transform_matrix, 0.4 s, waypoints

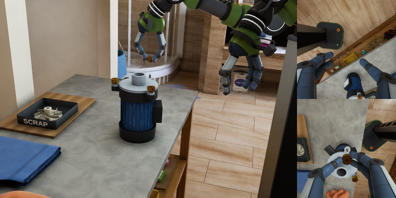R 343 -359 272, 0 0 -100, -78 63 0, 15, tips 0 -17 146, 12 16 146, -12 15 147. L 305 26 284, 0 0 -100, 100 2 0, 63, tips 0 41 145, 12 -39 146, -12 -40 146. Base. Camera 951 617 588, -49 -78 -38, -86 52 4
right matrix: -0.629 -0.777 0.001 0.343 -0.777 0.629 -0.002 -0.359 0.001 -0.002 -1.000 0.272; gripper: 0.015; thumb: 0.000 -0.017 0.146; index: 0.012 0.016 0.146; middle: -0.012 0.015 0.147
left matrix: -0.015 1.000 0.002 0.305 1.000 0.015 0.002 0.026 0.002 0.002 -1.000 0.284; gripper: 0.063; thumb: 0.000 0.041 0.145; index: 0.012 -0.039 0.146; middle: -0.012 -0.040 0.146
base: 0.000 0.000 0.000

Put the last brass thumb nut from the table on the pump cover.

right matrix: -0.629 -0.777 -0.003 0.342 -0.777 0.629 0.005 -0.358 -0.002 0.005 -1.000 0.227; gripper: 0.000; thumb: 0.000 -0.008 0.143; index: 0.012 0.010 0.144; middle: -0.012 0.006 0.144
left gripper: 0.064; index: 0.012 -0.040 0.146
